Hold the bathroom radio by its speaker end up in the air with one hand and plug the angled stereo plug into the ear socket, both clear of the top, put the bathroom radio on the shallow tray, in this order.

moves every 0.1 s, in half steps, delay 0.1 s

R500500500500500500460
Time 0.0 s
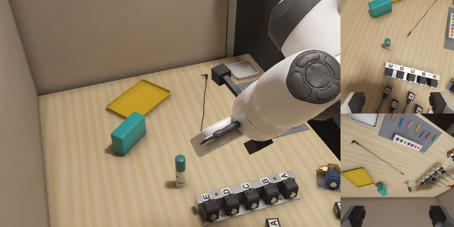C539 R554628534483588456570480432080e656601487 L524631396474580554586494551080e647547382

R496510499 L500500500497510506500
R489524495502498500500 L500500500492526517500
R479546495508492501500 L500500500485544528500
R466564498515486504500e481512490 L500500500481558539500
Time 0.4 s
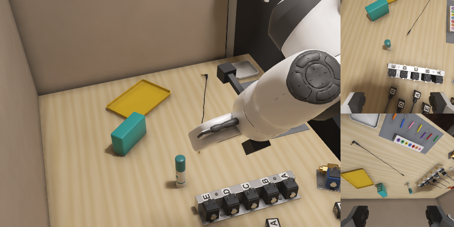C539 R552631534484589457571481433061e656601487 L524631396474580554592504539080e647547382

R458574503519480504500e468514486 L500500500481558541500
R457574510523476503500e462512487 L500500500484550534500
R457570514525474503500e460514487 L500500500489532522500
R458568516525474503500e458518485 L498502502495512509500
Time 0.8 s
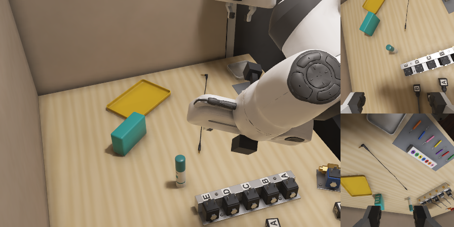C539 R544647535488594468582491444040e649602485 L524631396474580554594533497080e647547382

R458566516524474501500e458522487 L499502504500502500500
R460564517524472501500e456526488
R460566519524472499500e456532488 L498500502
R460568521524472497500e456536489 L499500504
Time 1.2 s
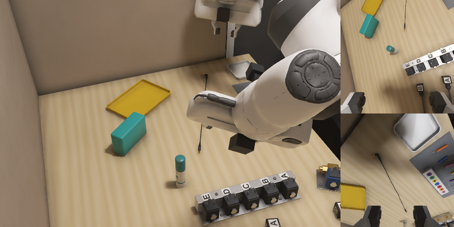C539 R534662538494598484592500462040e639606482 L524631397474580554594534494080e647547382

R461574523524472497500e454540490
R463578523522474495500e457544491 L500502502
R469578522518478496500e461544495 L498502502
R476572519514482498500e469540496 L499502504
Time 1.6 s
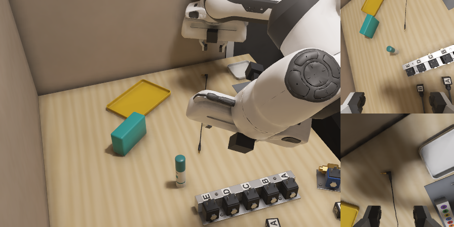C539 R526679543500600499598500482040e629614480 L523631398474580554594534494080e647547382

R484558514508490499500e478520499
R491544509504496499500e482492502 L500500502
R497526506e490482503 L498500502
Re498490502
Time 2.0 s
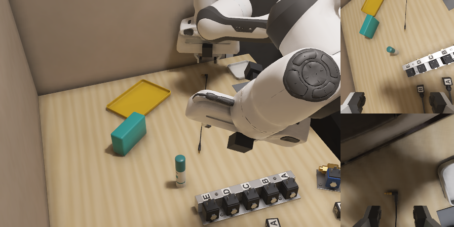C539 R523691546501600505599499489040e622618480 L523631398474580554594534494080e647547382

hold
hold
R500502498500500500484
R498506488
R495512478
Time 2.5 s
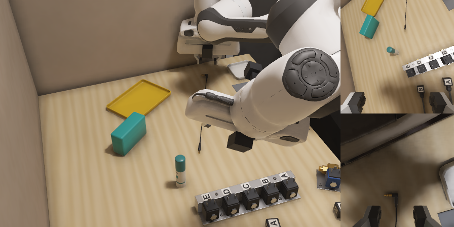C539 R523691546501600505599500489040e622617480 L523631398474580554594534494080e646548382

R494518471500502500500
R496522468500504500500
R497524474
R498524482500502502500
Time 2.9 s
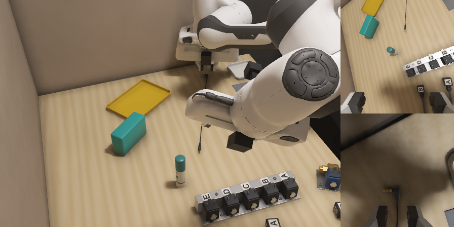C539 R522695540501600505599499487024e624618480 L523631398474580554594534494080e646548382

R499522492
R499516496500500500500
R500510500
hold
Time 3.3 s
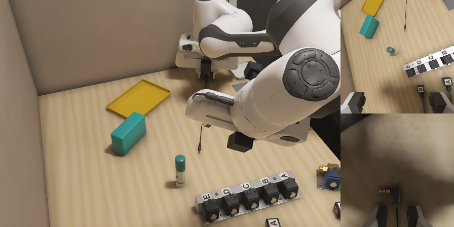C539 R522699537501600505599500486024e624619480 L523631398474580554594534494080e646548382

hold
hold
R500502498
R499506496
hold
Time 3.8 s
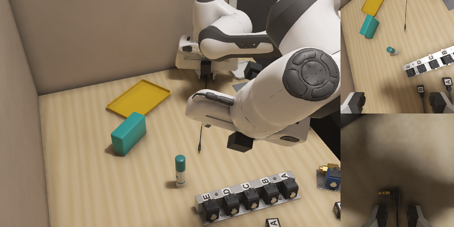C539 R522700537501600505599500486024e624619480 L523631398474580554594534494080e646548382

R500504500
hold
R500502500
R500500500500498500476
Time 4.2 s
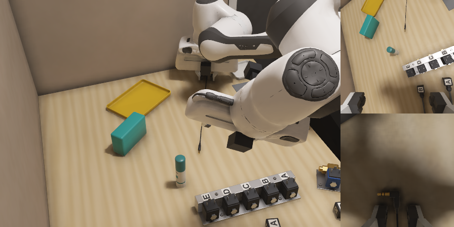C539 R522701537501600505599500486024e624620479 L523631398474580554594534494080e646548382

hold
R500500500
hold
hold
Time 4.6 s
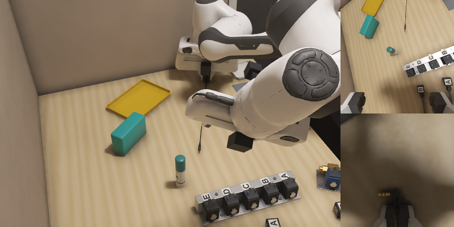C539 R522701537501600505599500487006e624620479 L523631398474580554594534494080e646548382

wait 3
R500494500 L499502508500500500460
R500484500e504500499 L496504519500500500460
R500472498498494498500e504492499 L494506529500502500460
R499462492496488497500e500480502 L492506535502506500500
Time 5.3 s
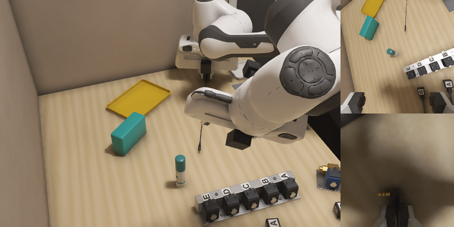C539 R522699537501600505599500488006e624620479 L523632401474580554594534494080e646548382

R498454484493482493500e495468505 L492508545504508499460
R497446474491476489500e491462507 L491510554504512499474
R496440466486472488500e487456510 L489512558506516501500
R495438460482470486500 L488512560508518501500
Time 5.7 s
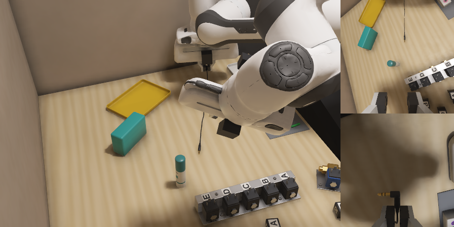C539 R521688532506600499600494504006e624613480 L521634412479579558593534487024e642548383

R494436454480472486500 L490512560510520501500
R492434451478472487500 L491510556510522501500
R493432446476472485500e475446523 L492508549510520501500
R493434446476474485500e473450526 L492508547510520503500
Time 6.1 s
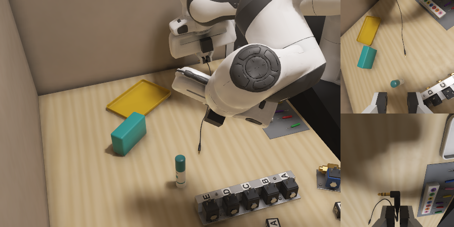C539 R520671521519597485594486531006e619599485 L518636426490574567590536474024e632551385

R491438449474476487500e473450528 L494510547510520503500
R492440451472474489500e474452530 L493508543512520500500
R494446452473474491500 L491506543512518500500
R494450456473474493500 L493508541512518502500
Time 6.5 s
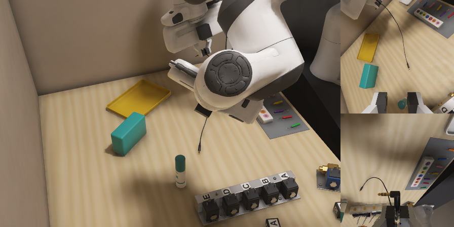C539 R519660511530592473586486549006e615591490 L517638435499569573585539465024e627553386

R495458464475472497500 L495506541513520504500
R494466471476470501500 L493508539512518502500
R497476476478470505500 L495506539514518502500
R498486486481468509500 L495506539514518502500
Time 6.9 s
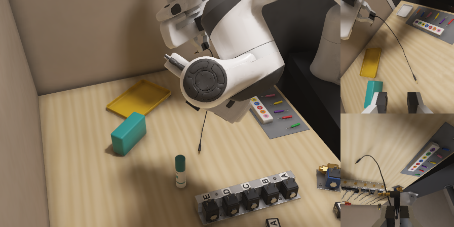C539 R518651503538585464573497569006e611583496 L515640444508562578578545457024e620557387

R499494494481466512500e497492506 L495506537514518502500
R500498500480462517500e501494504 L495506537515516504500
R500500500478456521500 L495506537515516504500
R500500500478452521500 L497506537515516504500
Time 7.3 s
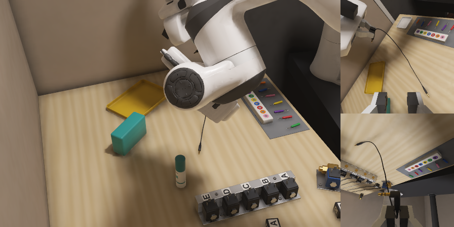C539 R517650502539584462549516586005e610580498 L514641452518554583570552451024e612561387

R500502500477448523500 L497506537514516502500
R500500500475446525500 L496506535516516502500
R500500500475444525500e501488510 L494506535517516504500
R500500498475444525500e501490510 L494506535517516504500
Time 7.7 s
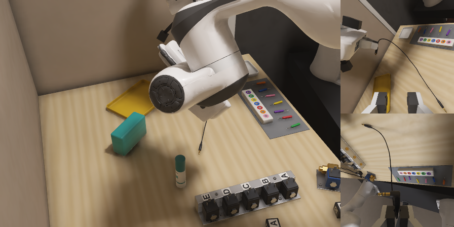C539 R518650502539584462506539592005e610576502 L514642460527545585562559449024e605567388

R500500500475444525500e500486512 L497506537517514504500
R500498502475444525500e500484516 L498506534517514504500
R500500500475444523500e500484516 L498506534517514504500
R500500500475444525500e500486516 L496506535519514504500
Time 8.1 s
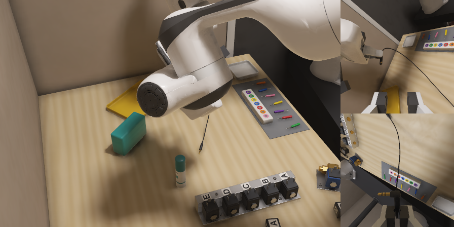C539 R518650502539584463459552575005e610573504 L513643468536535586554568450024e598574389

R500500500473444526500e500484516 L497504537519514504500
R500500500473446526500e500486516 L498506534519512504500
R500500500475446523500 L499506536519512504500
R500498500475444525500 L499506536519512504500
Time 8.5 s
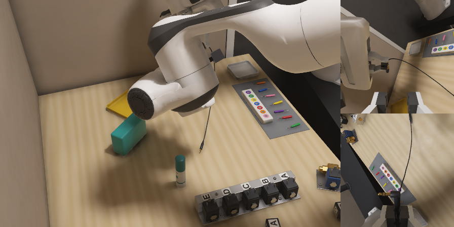C539 R518650502539584462423552537005e610570508 L512645476544525586547576454024e592582391

R498500500475444525500 L499506536519512504500
R502500500475444523500 L503504536517510504500
R500500500477450521500 L502504530514508502500
R500498500480458521500 L504504528514508502500
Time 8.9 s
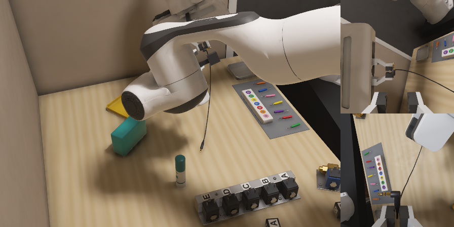C539 R518650502539584463408538489005e609566513 L512646484551515584540583461024e587592393

R500500500484466516500e501494508 L503504526512506500500
R502500500487472512500e499498504 L505504524510504501500
R500500500491480509500 L505502520508502501500
R498500500495488505500 L506502517504502499500
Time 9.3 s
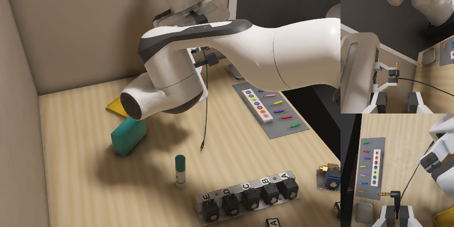C539 R518650502539584463411525462005e609564515 L513646489555509583537586466024e584598396

R500500500498494502500
R500500500
hold
hold
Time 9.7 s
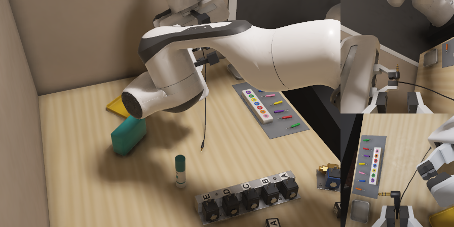C539 R517650502539584463412522458005e609564516 L514646491556507583538587467024e584599396

R500500500498500500500
L500500500
hold
hold
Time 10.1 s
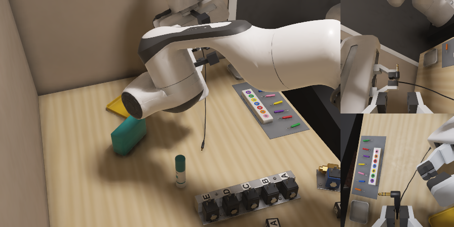C539 R517650502539584462412522458005e609564516 L514647491555507583538587467024e584599396

hold
hold
hold
hold
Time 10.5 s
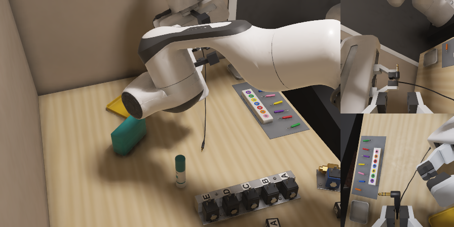C539 R517650502539584462412522458005e609564516 L514647491555507583538587467024e584599396

hold
hold
hold
hold
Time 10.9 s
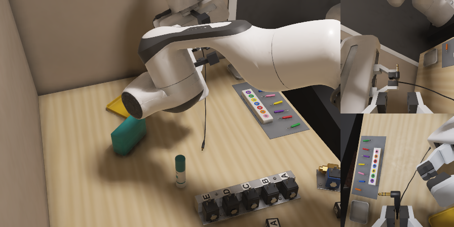C539 R517650502539584462412522458005e609564516 L514647491555507583538587467024e584599396

hold
hold
hold
hold
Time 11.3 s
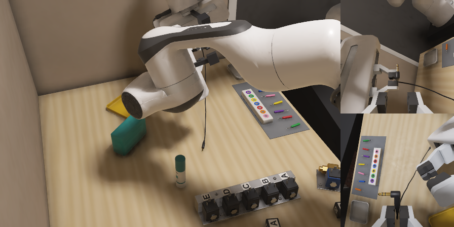C539 R517650502539584462412522458005e609564516 L514647491555507583538587467024e584599396

hold
hold
hold
hold
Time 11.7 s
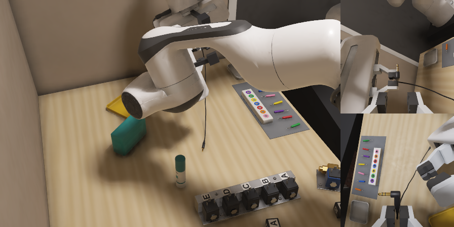C539 R517650502539584462412522458005e609564516 L514647491555507583538587467024e584599396

hold
hold
hold
hold
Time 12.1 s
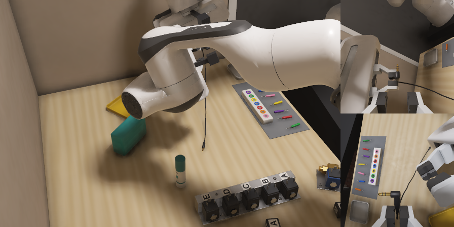C539 R517650502539584462412522458005e609564516 L514647491555507583538587467024e584599396

hold
hold
hold
hold
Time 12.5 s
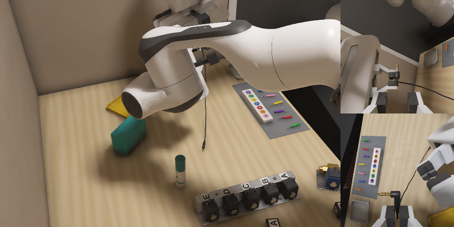C539 R517650502539584462412522458005e609564516 L514647491555507583538587467024e584599396

hold
hold
hold
hold
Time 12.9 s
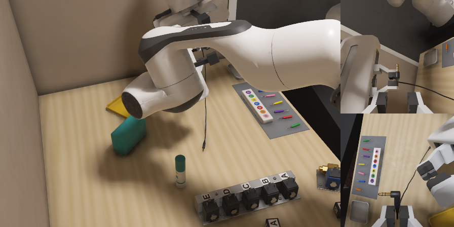C539 R517650502539584462412522458005e609564516 L514647491555507583538587467024e584599396

hold
hold
hold
hold
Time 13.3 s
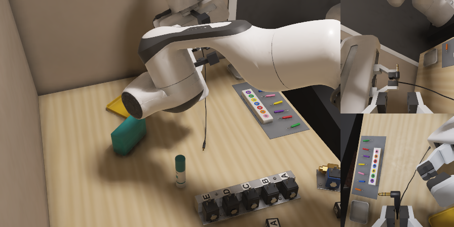C539 R517650502539584462412522458005e609564516 L514647491555507583538587467024e584599396

hold
hold
hold
hold
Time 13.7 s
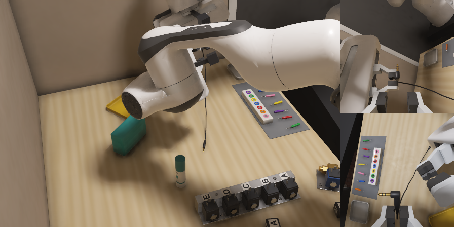C539 R517650502539584462412522458005e609564516 L514647491555507583538587467024e584599396

hold
hold
hold
hold
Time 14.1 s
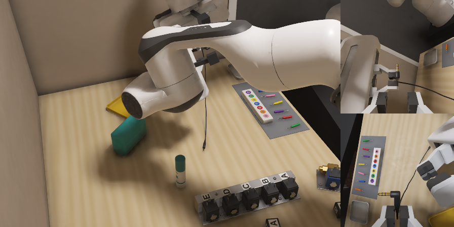C539 R517650502539584462412522458005e609564516 L514647491555507583538587467024e584599396

hold
hold
hold
hold
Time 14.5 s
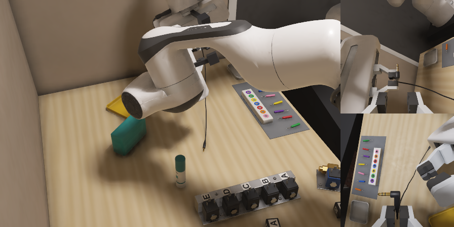C539 R517650502539584462412522458005e609564516 L514647491555507583538587467024e584599396

hold
hold
hold
hold
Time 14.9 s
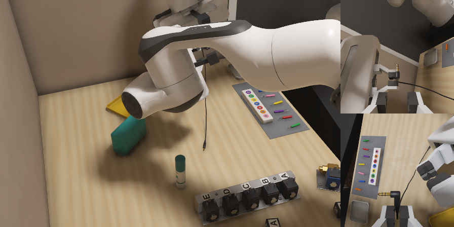C539 R517650502539584462412522458005e609564516 L514647491555507583538587467024e584599396

hold
hold
hold
hold
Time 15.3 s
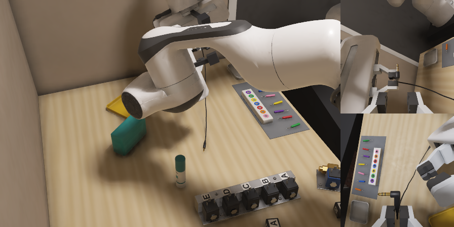C539 R517650502539584462412522458005e609564516 L514647491555507583538587467024e584599396

hold
hold
L507502511500500500494
L515504520
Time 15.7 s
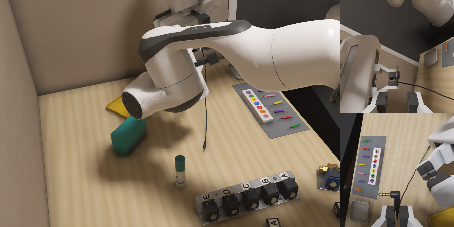C539 R517650502539584462412522458005e609564516 L514647491555507583538587467024e584599396

L517504526
L515502522
L512502519
L510500517
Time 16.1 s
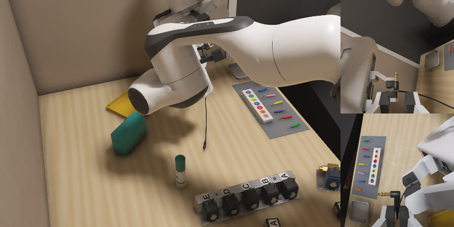C539 R517650502539584462412522458005e609564516 L518647496556507583538587467018e585598398

L505500509
L505500505
hold
hold
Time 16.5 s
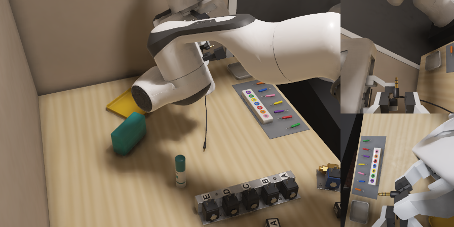C539 R517650502539584462412522458005e609564516 L519648498555507583538587467018e585597399

L500500500502500500482
hold
hold
hold
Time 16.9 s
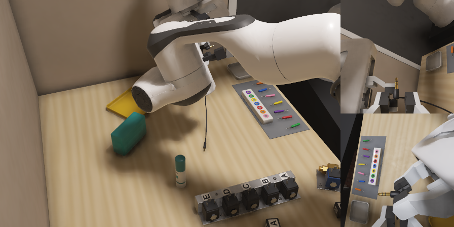C539 R517650502539584462412522458005e609564516 L519648498555507583538587468017e585598399

hold
hold
hold
hold
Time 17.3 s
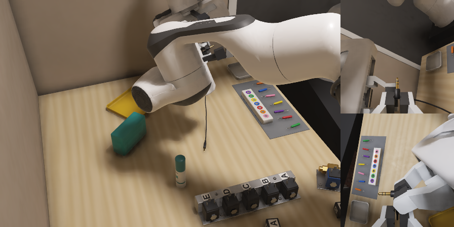C539 R517650502539584462412522458005e609564516 L519647498555507583538587468006e585598399

hold
R500500500
hold
hold
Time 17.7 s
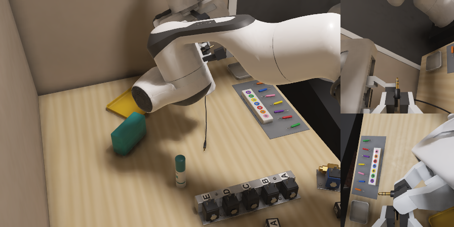C539 R517650502539584462412522458005e609564516 L519648498555507583538587468006e585598399

hold
hold
hold
hold
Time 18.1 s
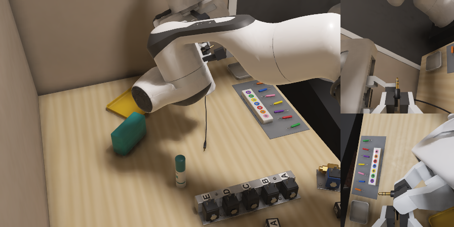C539 R517650502539584462412522458005e609564516 L519648498556507583538587468006e585598399

hold
hold
hold
hold
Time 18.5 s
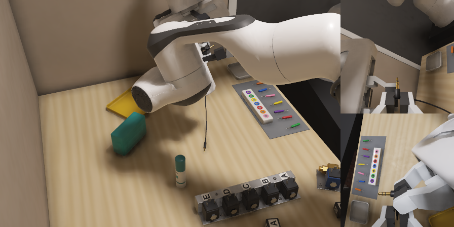C539 R517650502539584462412522458005e609564516 L519648498555507583538587468006e585598399

hold
hold
R500500500500500500514
hold
